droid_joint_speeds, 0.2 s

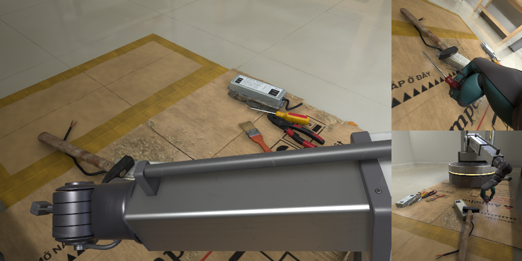R joints -34 72 222 141 75 -72, 680 293 89, 6 3 -100, 50 -87 0, 15, tips 15 31 121, 20 63 123, 2 60 123, -12 55 119, -28 56 107. Torso joints 10. Camera 325 434 655, 51 -53 -68, -72 -69 0

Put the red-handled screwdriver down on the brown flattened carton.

[0.00, 0.00, -0.002, 0.00, 0.00, 0.00, 0.99, 0.000, 0.000, 0.000, 0.000, 0.000, 0.000, 0.000, 0.000, 0.000, 0.000, 0.000, 0.000, 0.000, 0.000, 0.000, 0.000]
